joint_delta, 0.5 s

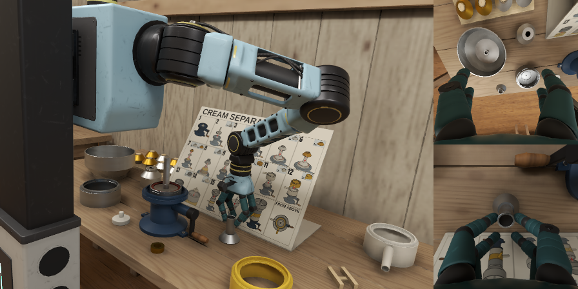R joints 79 48 -118 113 67 -61 -18, 370 -183 63, 0 0 -100, -1 100 0, 24, tips 19 -19 132, 19 21 131, -19 17 131, -19 -18 131. L joints -3 120 -6 119 -67 69 -75, 381 384 302, 0 0 -100, -15 -99 0, 112, tips 19 66 131, 19 -66 131, -19 -66 131, -19 66 131. Torso joints 742. Base. Camera -368 -657 473, 77 59 -22, 62 -78 9

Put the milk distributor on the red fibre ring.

R579522559607576396541482t500515494i500478491m500483492r500517492 L500500499500500500500500 B500500500
